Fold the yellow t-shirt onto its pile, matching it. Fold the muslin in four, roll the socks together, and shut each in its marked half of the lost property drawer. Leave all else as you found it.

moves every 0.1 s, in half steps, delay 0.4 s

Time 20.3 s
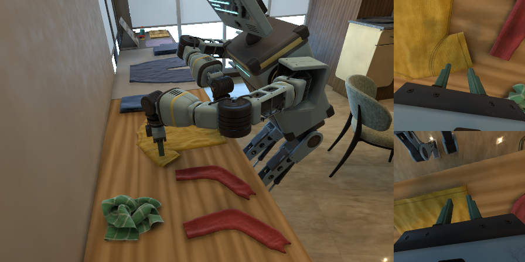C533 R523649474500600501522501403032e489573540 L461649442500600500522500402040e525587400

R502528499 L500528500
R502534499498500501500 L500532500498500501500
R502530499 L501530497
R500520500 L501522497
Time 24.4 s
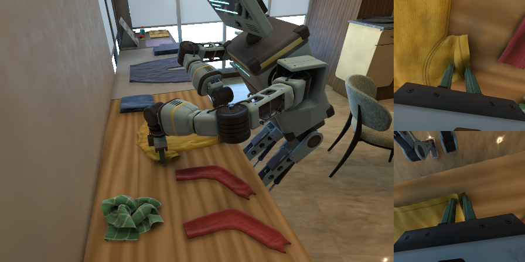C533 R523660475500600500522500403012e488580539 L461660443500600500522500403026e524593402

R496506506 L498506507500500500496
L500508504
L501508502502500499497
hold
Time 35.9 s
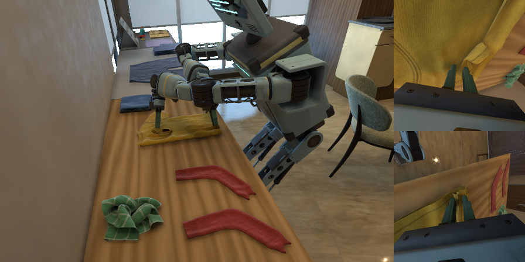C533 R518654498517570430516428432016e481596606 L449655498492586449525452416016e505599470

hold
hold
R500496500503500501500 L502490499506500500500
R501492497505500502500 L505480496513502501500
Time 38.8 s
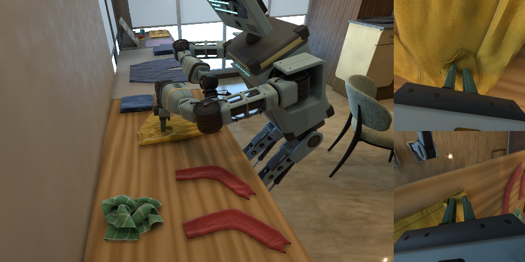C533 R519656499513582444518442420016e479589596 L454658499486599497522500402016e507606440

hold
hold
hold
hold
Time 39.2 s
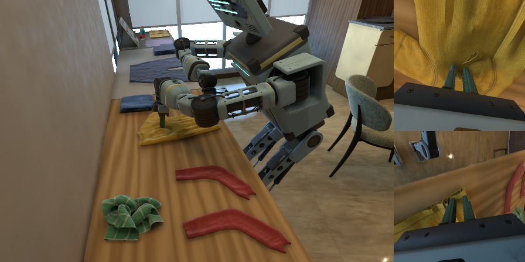C533 R518656502513582444518442420016e479589600 L453658506486599497522500402016e506605446

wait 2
R500502500
hold
R500502500
R500502500
R500504500
hold
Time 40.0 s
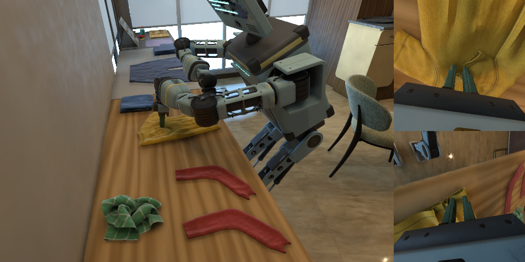C533 R518656503513582444518442420016e479589601 L453658507486599497522500402016e506605446

hold
R500502496
R500502489
R502502482
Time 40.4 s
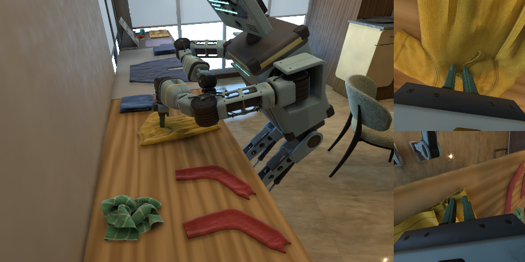C533 R518657503513582444518442420016e479589600 L453658507486599497522500402016e506605446

R503502480
R503502480
R502502482
R502502482
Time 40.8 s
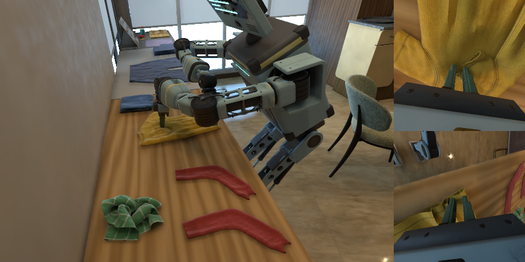C533 R518657501513582444518442420016e479590598 L453658507486599497522500402016e506605446

R503502480
R503502480
R501502480
R502502484
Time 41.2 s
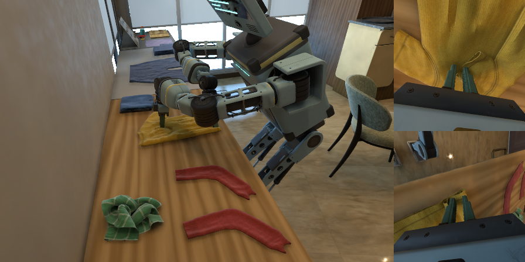C533 R519657497513582444518442420016e478590595 L453658507486599497522500402016e506605446

hold
hold
hold
hold
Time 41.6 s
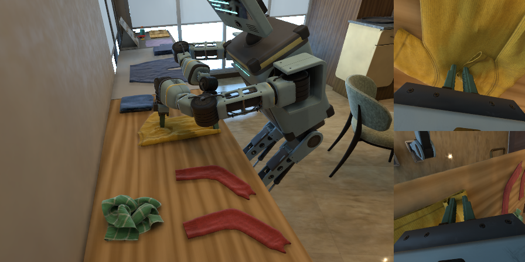C533 R519657493513582444518443420016e477591590 L453658507486599497522500402016e506605446

R499482503500500500516 L504482499500500500511
R498464507501498502500 L504464494501498497500
R491454527507494506500 L509454486
R483456550510490509500e510426537 L513456478501500497500e501488476
R478460569513488510500 L516460470
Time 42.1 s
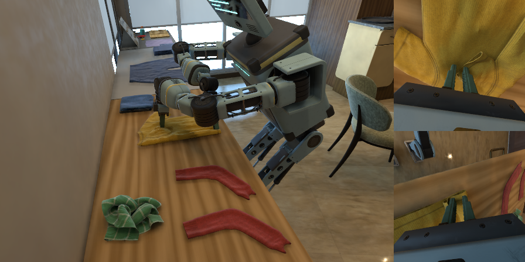C533 R519655493513582444518443420017e477591590 L453657507486599497522500402026e506605446

R473468579512488508500 L517468467499500496500
R470474583509490507500 L518472469
R466476584509490507500 L519474473501500497500
R463478581512488508500e541478578 L524476478501500497500
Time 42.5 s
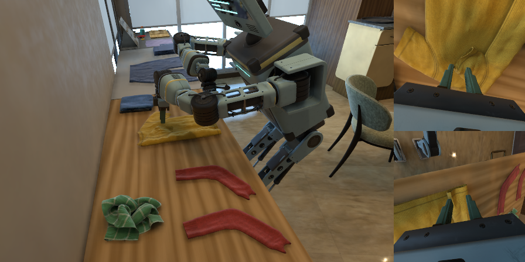C533 R517647501512585449525448419032e479581595 L455648503488599498522501403027e506602443

R457480577513484510500e543480571 L529480482500500496500
R449484574513482510500e542490568 L535482486502500493500
R443486574514480509500e539498556 L541484490502500493500e508490476
R437486570514478509500e533500547 L546486493502500493500e507478474
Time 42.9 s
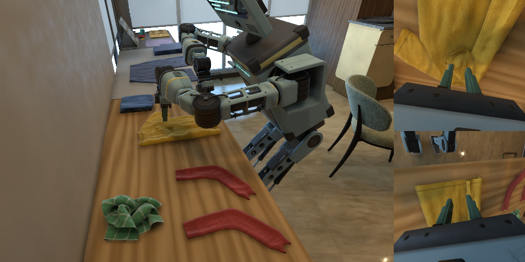C533 R510641519510589456534456417032e486572613 L459642497489599498523500403027e507600435

R433488565513478510500e529502536 L551488493502500493500e507476474
R428490558513480512500 L556488495502500493500e509476473
R425492551515478511500 L559490496502500493500e509478475
R424494532515476511500 L560494500502500493500e507488480
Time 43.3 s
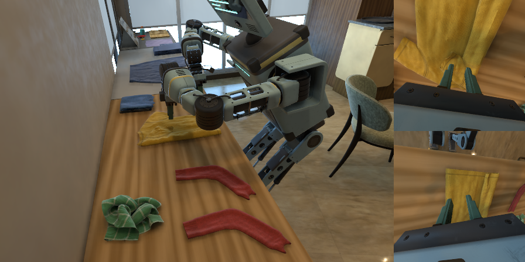C533 R497637537509594467551468420032e497570630 L469638494494600499522500403027e509597428

R424500515513476510500 L558498505502500493500
R422504503512476508500 L557502520
R418508498512474508500 L560504537
R417514496512474508500e466498451 L562508553
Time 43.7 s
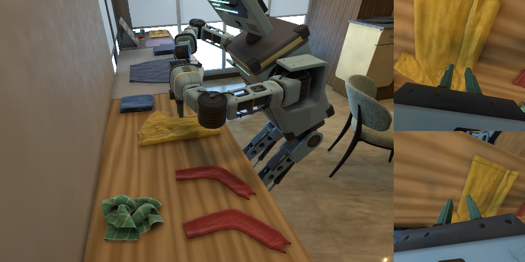C533 R481635547506597478566480427032e499569633 L482636493499600500522500403027e511593423

R421516497511474506500e469500454 L559510563
R430518497511474506500e472504455 L554512567
R438518496509476507500e478502459 L548516567
R444522494509478505500 L542518569
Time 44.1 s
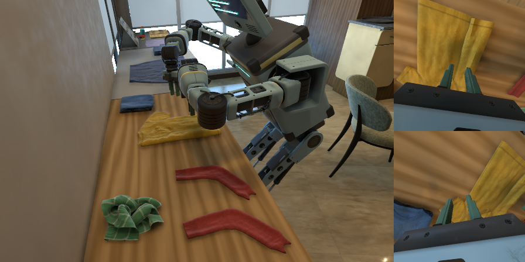C533 R466636547504599486578488438032e494570627 L493637498500600500522500403027e510594424

R449524490509482505500 L537522573
R457530484506484504500 L533528579
R467534481505484502500 L528532577
R478530483505488502500 L518530562
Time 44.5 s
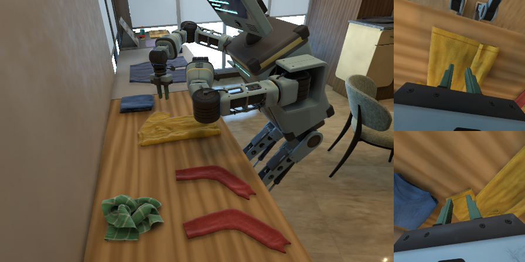C533 R450640546502600495589496455032e487571615 L505640515500600500522500403027e506596439

R490522485503492503500 L509522544
L502512523
R499502498500498500500
L500500500
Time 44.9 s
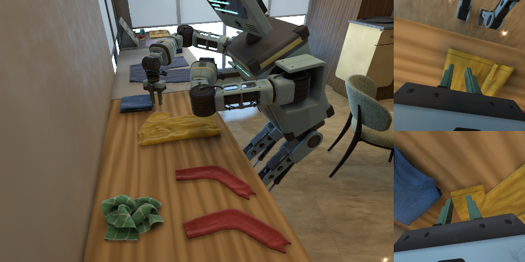C533 R442646543501600499594499465032e483574608 L511646529500600500522500403027e504598452

hold
R500502500
R502506499 L500506500
R502514499 L500514500
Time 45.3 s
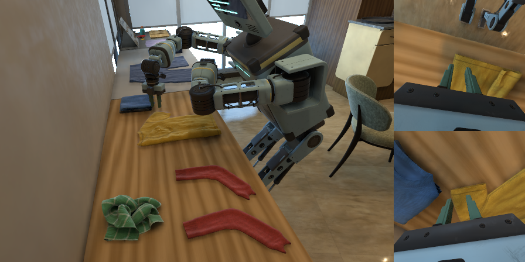C533 R442648542500600500595500468032e482575605 L512648534500600500522500403027e504600457

R503522501 L500522500
R504528500 L500528500
R505532502e497508499 L500532500
R504530500 L500530500
R504524499 L500526500
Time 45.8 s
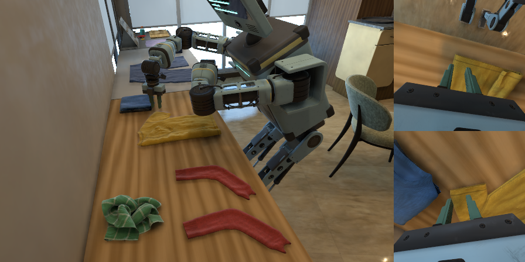C533 R442650541500600500595500468032e482577605 L512650534500600500522500403027e504601457

R503518501 L501518502
hold
L502502499
hold
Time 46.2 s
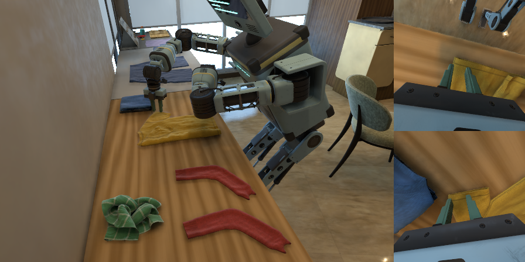C533 R443657542500600500595500468032e481579604 L512657533500600500522500403027e505604457

hold
R500500500
R500504500 L500502500
R500506500 L500506500
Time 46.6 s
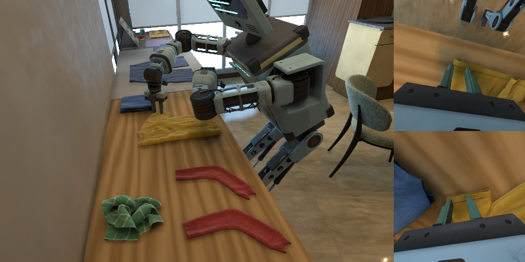C533 R443658542500600500595500468032e481579604 L512658534500600500522500403027e505605457

R500506500 L500506500
R500506500 L498506501
R500508500 L498506501
R500508500 L500506500
L500506500
